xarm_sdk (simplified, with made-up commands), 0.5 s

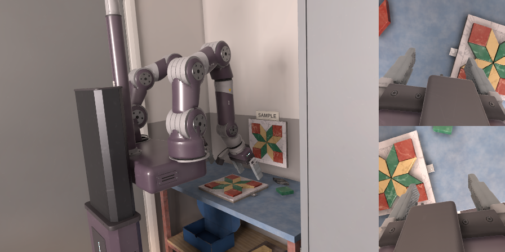R 379 -157 129, 47 -3 -88, -7 -100 -1, 94. L 411 167 120, 46 4 -89, 9 -100 0, 94. Base. Camera -479 -927 527, 59 79 -16, 79 -61 -8
right.set_servo_cartesian([379.3, -156.9, 129.1, -179.6, -28.3, -4.4])
right.set_gripper_position(850)
left.set_servo_cartesian([411.1, 166.7, 120.3, 180.0, -27.2, 5.1])
left.set_gripper_position(850)
base.move(0.0, 0.0, 0.0)

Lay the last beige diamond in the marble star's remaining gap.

right.set_servo_cartesian([379.2, -162.7, 124.4, -179.8, -28.4, -4.9])
left.set_servo_cartesian([411.5, 166.8, 120.1, 179.9, -27.1, 5.1])
base.move(-0.1, -0.1, 0.0)
